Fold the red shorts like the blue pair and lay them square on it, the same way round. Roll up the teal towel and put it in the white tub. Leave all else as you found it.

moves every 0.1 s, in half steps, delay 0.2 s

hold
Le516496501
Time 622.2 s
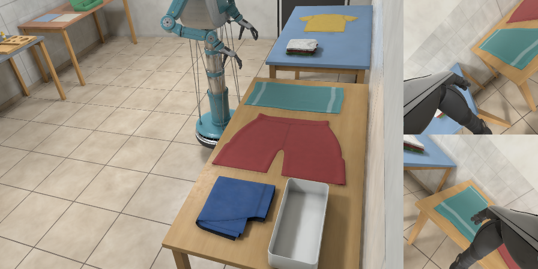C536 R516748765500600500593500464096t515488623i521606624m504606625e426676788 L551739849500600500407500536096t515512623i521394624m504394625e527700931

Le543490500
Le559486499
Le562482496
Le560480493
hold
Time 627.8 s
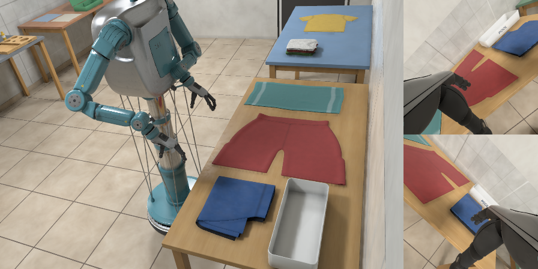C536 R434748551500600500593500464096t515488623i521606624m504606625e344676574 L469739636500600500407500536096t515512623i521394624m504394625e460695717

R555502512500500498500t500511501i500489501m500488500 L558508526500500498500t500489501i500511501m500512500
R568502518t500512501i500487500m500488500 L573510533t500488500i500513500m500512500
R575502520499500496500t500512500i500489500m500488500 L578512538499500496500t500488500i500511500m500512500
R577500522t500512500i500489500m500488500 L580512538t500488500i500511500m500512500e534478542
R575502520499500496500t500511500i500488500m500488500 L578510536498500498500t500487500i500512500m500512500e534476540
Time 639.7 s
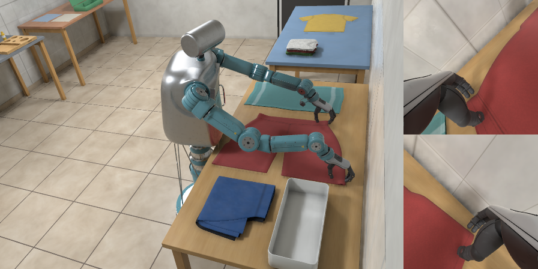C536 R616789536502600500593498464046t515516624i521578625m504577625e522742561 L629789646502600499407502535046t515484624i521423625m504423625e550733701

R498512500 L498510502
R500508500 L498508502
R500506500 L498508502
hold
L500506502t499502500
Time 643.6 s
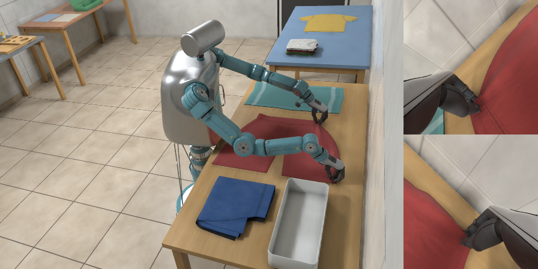C536 R611791538502600500593498464002t516535625i521551626m504554626e516748561 L624791648502600499407502536004t515466626i521447626m504447627e549736708

Lt504461481
hold
hold
R498498498498500498500i497474487 L499500504500500498500
R494486499497500496500 L497490505499500496500
R488470502497500494500i497474487 L493476507497500494500
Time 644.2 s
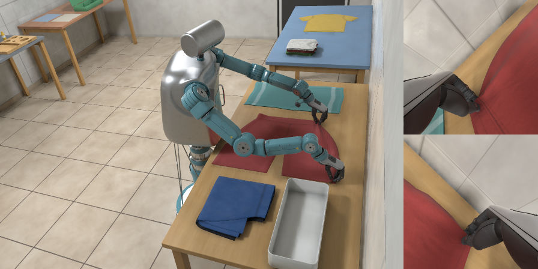C536 R610791538502600500593498464000t516538625i522554627m503552625e516749561 L624791648502600499407502536002t516465625i522448626m506449626e549736708

R485456505497500493500 L489466508497500493500
R479450506496500491500 L485464509496500491500
R477450506496500491500 L485466507496500491500
R473454509496500491500 L483470509496500489500
R470458512496500491500 L479474510496500489500
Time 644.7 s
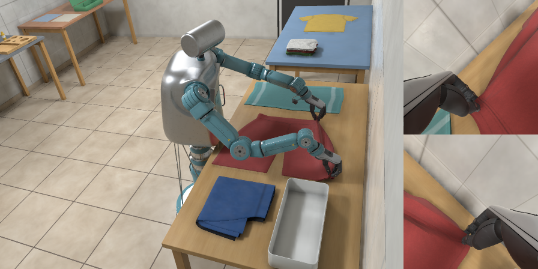C536 R607783539508600497593491464000t516538625i521553626m503551625e511753559 L622785650508600497407508536001t516465625i522448626m506449626e548738716

R466460513496500491500 L478476510496500491500
R466462513496500491500 L479476508499500492500
R466462515499500492500 L479478508499500492500
R464462515499500492500 L477480508497500493500
R464462515497500493500 L478480510497500493500e493500530
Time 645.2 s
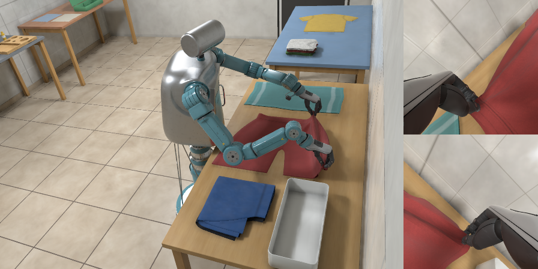C536 R599771542517598493592481465000t516538625i521553626m503551625e503758558 L617777652517598493408518536001t516465625i522448626m506448626e545739724

R464464513497500494500 L478480510499500494500
R472472511499500496500 L481484508499500494500
R479480508499500496500 L487488505
R489490504
hold
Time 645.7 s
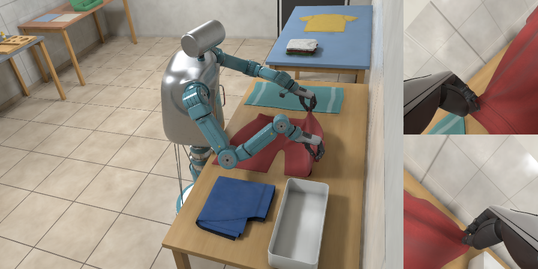C536 R591762546523597491590475465000t516538625i521553626m503551625e497761556 L612772654523597491410525535001t516464625i522448626m506448626e543740731

R502500500 L500500500
hold
hold
hold
hold
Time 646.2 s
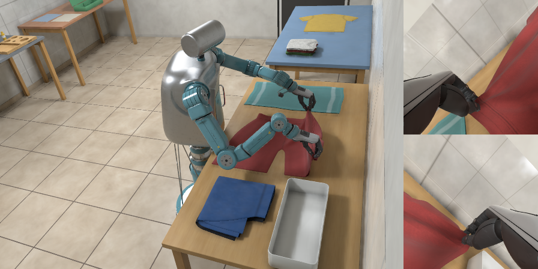C536 R590760547524597491590474465000t516538625i521553626m503551625e496761556 L611771654524597491410525535001t516464625i522448626m506448626e543740732

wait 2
B499501499
B493506495
B484514489
B475523482
B467531475
B461537471
B457541468
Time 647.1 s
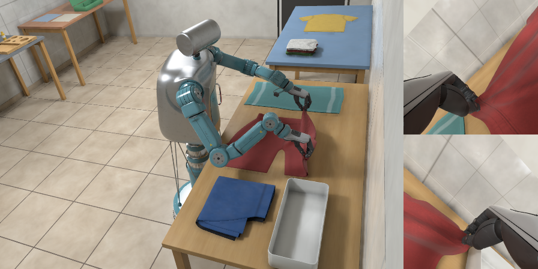C536 R578760550524597490589474461000t516538625i521553626m503551625e488761562 L604771656523597490411525539001t516464625i522448626m506448626e540740736

B455543467
B456542467
B459539469
B464534472
B471528477
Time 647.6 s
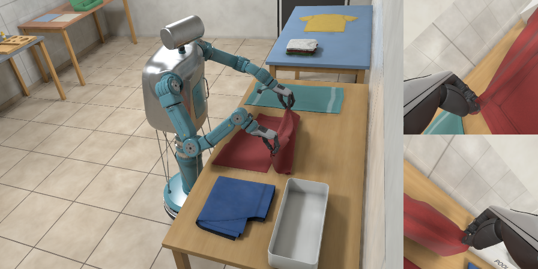C536 R544760562523597487583474451000t516538625i521553626m503551625e457761584 L583771665522597487417525549001t516464625i522448626m506448626e530740751

B479520484
B488511491
hold
hold
hold
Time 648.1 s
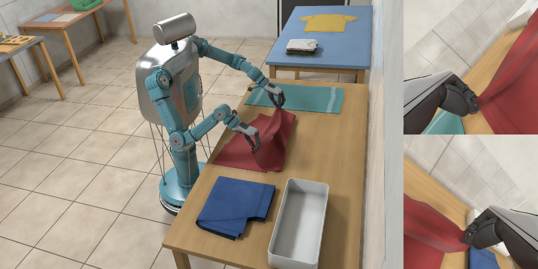C536 R528760570522596485580474445000t516538625i521553626m503551625e439761601 L573771670521597486420526555001t516464625i522448626m506449625e525740761

hold
hold
hold
hold
hold
hold
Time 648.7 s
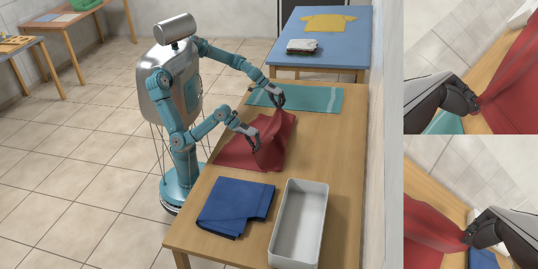C536 R528760569522597485580474446000t516539625i521553626m503551625e439761600 L574771669521597486420525555001t516464625i522448626m506449625e525740760

R489502504497498496500 L494502503497498496500
R478504510497494493500 L487502505497494493500
R464508515493490487500 L479502508493490487500
R455512519491488483500 L475504509491488483500
R449514522491488483500 L473508509490488481500
R451514521492486481500 L471508509490486481500
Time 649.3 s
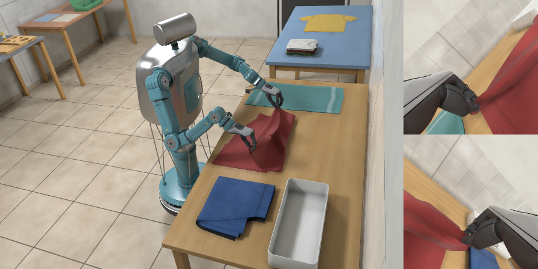C536 R523762572529594483580467451000t516539625i521553626m503551625e432764601 L571772671528594484420533550001t516464625i522448626m506448626e523743762

R451516521490486481500 L474508511490486481500
R451518521490486481500 L473508509490486481500
R451520521490486481500 L473510509490486481500
R451522519490488481500t503536482 L473512509492486481500
R453522519493492483500 L476512511492490481500e475522507
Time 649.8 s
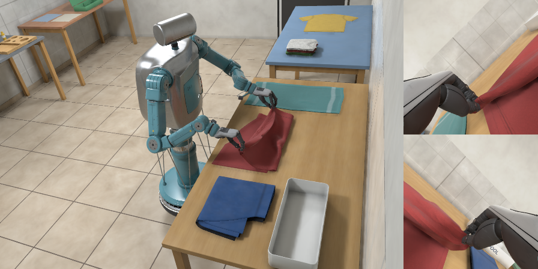C536 R511765578546586480579449464000t516539625i521553626m503551625e408768608 L564774673546587480421550536001t516464625i522448626m506448626e516752765

R453522519493496483500 L478512510492496481500
R455524519493498483500 L478514510492498481500
R455526519495500483500 L478514510495500483500
R457528518495500483500 L478516510495500483500
R457530518493500483500 L479516510495500483500
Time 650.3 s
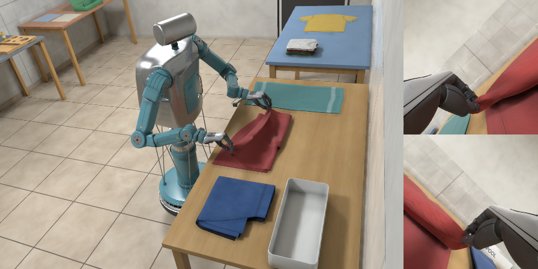C536 R499771583561576477571435473000t516539625i521554627m503551625e386766619 L558776675561576476429565527001t516464625i522448626m506448626e509758767

R457532518493500483500 L479518510495500483500m499513493
R458530516495500483500 L481518508493500483500
R468526512495500487500 L483516507493500487500
R478520510496500491500 L489512504496500491500
R489510506497500494500 L496506503
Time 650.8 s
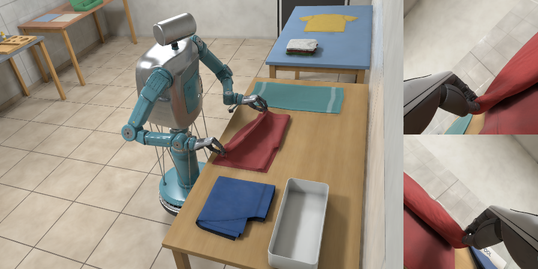C536 R488778588571564473560424477000t516539625i521554627m503551625e373761630 L553780678571564472440576523001t516464625i522448626m507448626e502762770

R494504501
hold
hold
hold
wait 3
R507486497500500502500 L504494499
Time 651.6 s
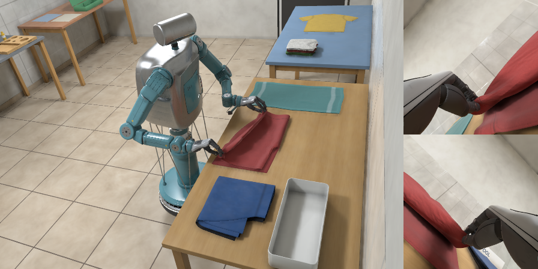C536 R486780589573562472558421478000t516539625i521554627m503552625e370759632 L552781678573562471442578522001t516464625i522448626m507447626e501763771

R515468493 L508486499500500502500
R524452489503500504500 L513478495503500504500
R534442487503500506500 L517474493503500506500
R542438484501500508500 L523472492501498506500
R545440481501500508500 L525472491501498506500e524486489
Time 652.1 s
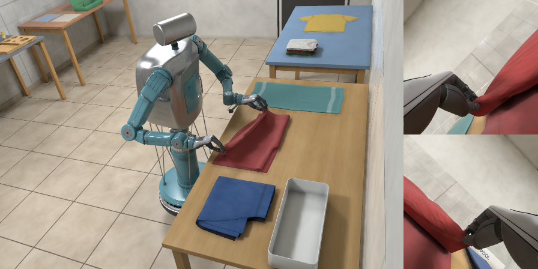C536 R490773587572564473559423477000t516539625i521554627m503552625e372760630 L554778677572564472441577523001t516464625i522448626m507447626e502762770

R547442481503500506500 L527472491503500506500
R551446480503500506500 L528474489503500507500
R555450477501500506500 L530476488501500508500
R557454477501500506500 L530478488501500506500
R559458477503500506500 L532480488503500506500
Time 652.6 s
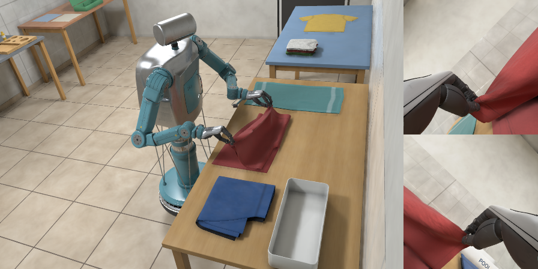C536 R502758582568569474564427475000t516539625i521553626m503551625e386766620 L561771675568569474436573525001t516464625i522448626m507448626e508759768

R561460476503500506500 L534480487503500506500
R562464474501500506500 L536482487501500506500
R564466474501502506500 L536484485501500506500
R564468474501500506500 L536484485501500506500e523480481
R566472473501500504500 L536484487503500504500e523478483
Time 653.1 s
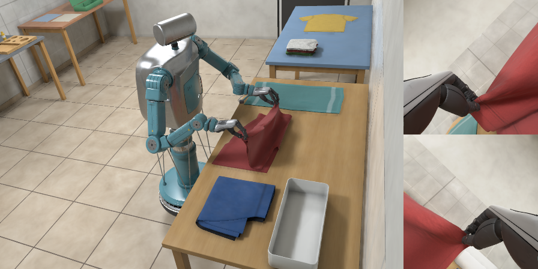C536 R516749576564573476568431474000t516539625i521553626m503551625e408767605 L569767672564572475432569526001t516464625i522448626m507448626e513755763

R566474473501500504500 L536486487503500504500e521480482
R564478474503500504500 L536488485501500504500
R553482478503500504500 L530490488501500504500
R538488485 L523494492501500504500
R521494492 L511496496
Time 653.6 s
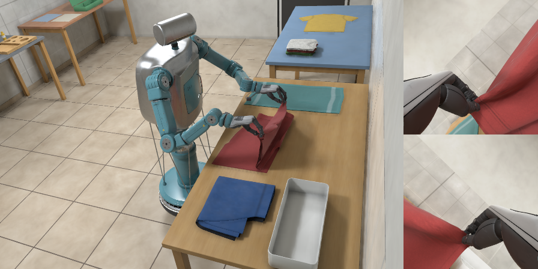C536 R534742569561576477571435473000t516539625i521553626m503551625e428761596 L578763667561576477430566527001t516464625i522448626m507448626e518750758

hold
R500498500
hold
hold
hold
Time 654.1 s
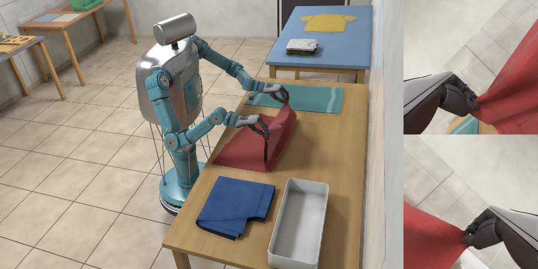C536 R539740566560577477571436472000t516539625i521553626m503551625e433759595 L581763666560577477428564528001t516464625i522448626m507448626e519749756

hold
hold
hold
hold
hold
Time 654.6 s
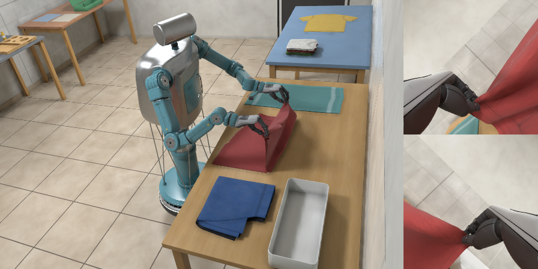C536 R539740566560576477571436472000t516539625i521553626m503551625e433759595 L581763666560577477428564527001t516464625i522448626m507448626e519749756

hold
hold
hold
hold
hold
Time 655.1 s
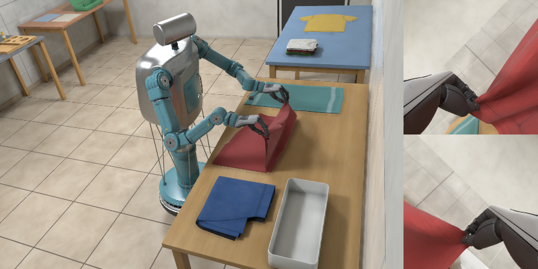C536 R539740566560576477571436472000t516539625i521553626m503551625e433759595 L581763666560577477428564527001t516464625i522448626m507448626e519749756

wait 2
R493510503 L494504503500500498500
R483520507498500498500 L489510504
R472532511497500496500 L483518507499500496500
R464540513499500494500 L479522508499500494500
R460542516499500494500 L476522511497500494500
R459542518497500494500 L476522511497500494500
